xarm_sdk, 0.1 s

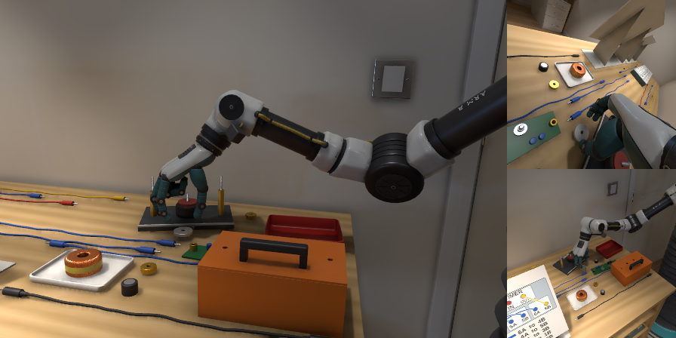R 566 -446 876, 0 0 -100, 97 24 0, 43, tips 15 18 125, 24 75 126, 6 76 126, -10 40 66, -21 39 60. Base. Camera 454 262 1138, -4 -97 -23, -100 3 3
arm.set_servo_cartesian([566.3, -446.0, 875.7, -179.9, 0.2, 103.7])
arm.set_gripper_position(382)
arm.move_thumb(14.8, 17.6, 124.6)
arm.move_index(23.6, 75.4, 125.6)
arm.move_middle(6.0, 76.1, 125.8)
arm.move_ring(-9.8, 40.3, 65.6)
arm.move_little(-21.5, 38.6, 59.6)
base.move(0.0, 0.0, 0.0)

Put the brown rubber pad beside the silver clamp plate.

arm.set_servo_cartesian([566.2, -445.8, 875.5, -179.9, 0.1, 103.7])
arm.set_gripper_position(404)
arm.move_thumb(14.8, 13.6, 125.1)
arm.move_index(22.6, 80.9, 126.1)
arm.move_middle(5.5, 70.6, 122.8)
arm.move_ring(-9.8, 40.2, 65.3)
arm.move_little(-21.2, 38.6, 59.7)
